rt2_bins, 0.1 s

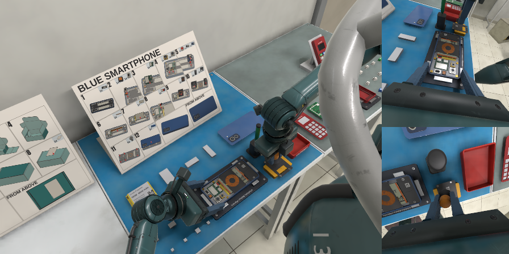R 293 -293 859, -4 -17 -98, -25 -95 17, 23. L 376 -89 836, -20 -78 -59, -97 25 0, 77. Base. Camera 151 191 1525, 46 -48 -75, -77 -64 -7

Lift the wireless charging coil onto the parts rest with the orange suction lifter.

0 132 138 130 137 125 128 254 128 128 128 128 128 128 106 128 128 128
